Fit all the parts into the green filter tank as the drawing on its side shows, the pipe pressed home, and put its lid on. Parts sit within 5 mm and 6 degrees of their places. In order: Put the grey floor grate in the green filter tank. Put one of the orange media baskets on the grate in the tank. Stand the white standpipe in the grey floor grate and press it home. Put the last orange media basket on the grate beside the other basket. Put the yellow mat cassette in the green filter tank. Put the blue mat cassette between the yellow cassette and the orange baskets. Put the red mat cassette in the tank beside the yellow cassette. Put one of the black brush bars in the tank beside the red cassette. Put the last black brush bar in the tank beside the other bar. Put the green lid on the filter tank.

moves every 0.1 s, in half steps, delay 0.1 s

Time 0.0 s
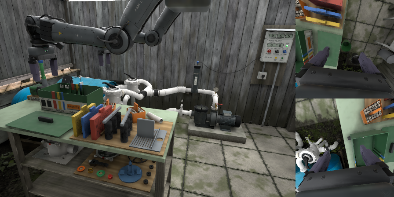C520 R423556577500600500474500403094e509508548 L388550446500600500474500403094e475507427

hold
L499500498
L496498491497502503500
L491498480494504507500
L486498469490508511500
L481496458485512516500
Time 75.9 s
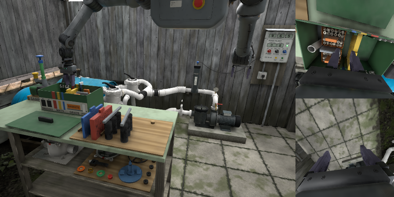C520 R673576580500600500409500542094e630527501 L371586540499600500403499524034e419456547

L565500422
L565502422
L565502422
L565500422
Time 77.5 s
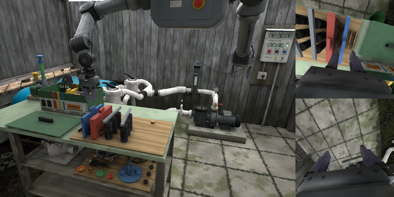C520 R673576580500600500409500542094e630527501 L427588474500600500403500525034e417475533

hold
hold
L500500500
hold
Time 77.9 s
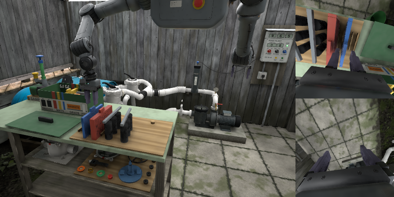C520 R673576581500600500409500542094e630527501 L427591473500600500403500525034e417477532

hold
L500516500
L500534500500500500473
L500542500e507530492
L500538500e508528494
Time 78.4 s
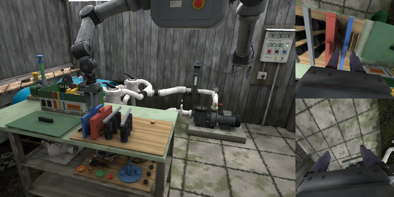C520 R673576581500600500409500542094e630527501 L427596473500600500403500525034e417479531

L501524502
L500508500500500500500
L500504500
hold
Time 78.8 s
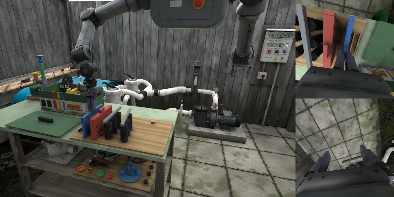C520 R673576581500600500409500542094e630527501 L427600473500600500403500525011e418483530

hold
L500482500
L500458500
L497430499
L498412501
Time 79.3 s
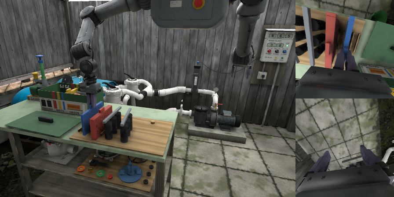C520 R673576580500600500409500542094e630527501 L427594473500600500403500525011e418480531

L496402502
L493400510
L482404524
L470416540
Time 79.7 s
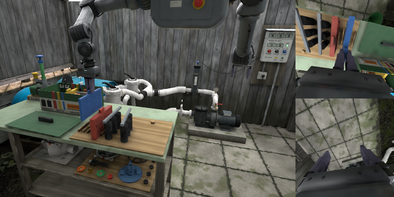C520 R673576580500600500409500542094e630527501 L426572474500600500403500525011e416468537

L458438557
L448458568
L441478578
L436492582
